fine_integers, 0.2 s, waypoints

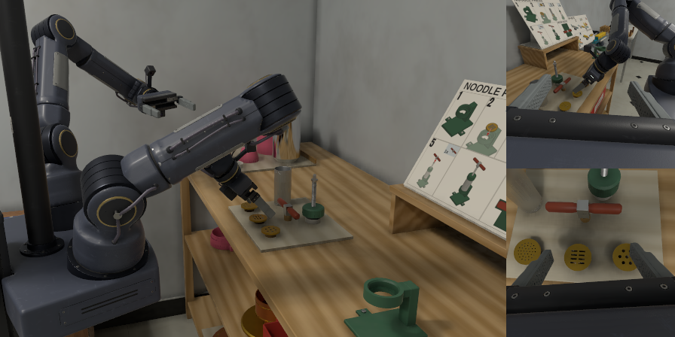R 491 -99 71, 63 -14 -76, -21 -98 1, 110. L 428 215 285, 7 -99 -13, -100 -6 -5, 110. Base. Camera -262 -1044 546, 59 75 -30, 79 -61 0
49101,-9934,7062,28609,-3004,10518,11000,42800,21545,28535,13298,-13082,12332,11000,0,0,0

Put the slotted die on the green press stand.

48748,-8452,7358,28176,-3837,10778,11000,42818,21532,28523,13292,-13094,12337,11000,4,-7,1
